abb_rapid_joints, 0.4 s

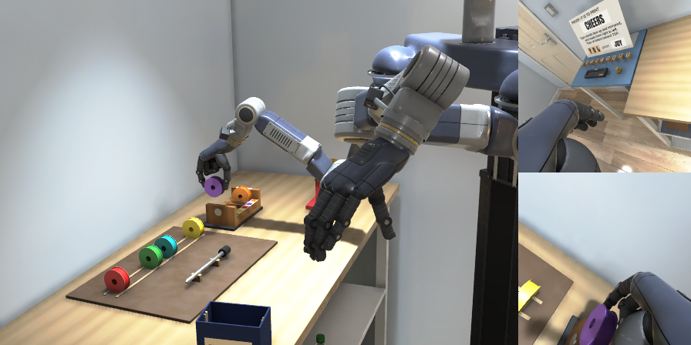R joints 74 40 -27 88 17 -87 6, 399 -609 129, 0 0 -100, 68 -74 0, 33, tips 15 12 124, 16 76 125, 6 45 63, -10 42 56, -22 42 51. L joints -18 100 69 88 -64 -97 -65, 533 360 339, 0 0 -100, -100 0 0, 96, tips 15 12 123, 21 -106 124, 4 -106 125, -13 -107 122, -28 -104 102. Torso joints 578. Base. Camera 963 1092 682, -37 -89 -28, -92 39 -3
T_ROB_R: MoveAbsJ [73.7,40.1,-27.2,88.4,16.6,-86.6,5.7], vmax, fine, tool0;
T_ROB_R: g_MoveTo 33.5;
T_ROB_R: Set_thumb [15.0,11.9,124.3];
T_ROB_R: Set_index [15.5,76.1,125.1];
T_ROB_R: Set_middle [6.1,44.7,63.2];
T_ROB_R: Set_ring [-10.3,41.8,56.0];
T_ROB_R: Set_little [-21.9,42.0,51.0];
T_ROB_L: MoveAbsJ [-18.0,99.9,68.9,88.0,-64.2,-97.5,-64.6], vmax, fine, tool0;
T_ROB_L: g_MoveTo 96.0;
T_ROB_L: Set_thumb [15.0,12.0,123.1];
T_ROB_L: Set_index [21.1,-105.6,124.2];
T_ROB_L: Set_middle [4.0,-106.2,125.3];
T_ROB_L: Set_ring [-12.6,-106.9,121.5];
T_ROB_L: Set_little [-28.2,-104.4,102.2];
Set_torso [577.6];
Set_base [0.0,0.0,0.0];

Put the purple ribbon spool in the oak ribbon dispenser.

T_ROB_R: MoveAbsJ [82.9,41.5,-23.4,84.6,22.8,-85.5,-7.1], vmax, fine, tool0;
T_ROB_R: g_MoveTo 18.0;
T_ROB_R: Set_thumb [15.9,30.4,121.7];
T_ROB_R: Set_index [17.2,58.6,121.4];
T_ROB_R: Set_middle [6.1,44.8,63.2];
T_ROB_R: Set_ring [-10.5,42.0,55.9];
T_ROB_R: Set_little [-21.4,41.8,51.6];
T_ROB_L: MoveAbsJ [-17.9,99.9,68.9,88.0,-64.2,-97.4,-64.6], vmax, fine, tool0;
Set_base [0.0,0.1,0.0];
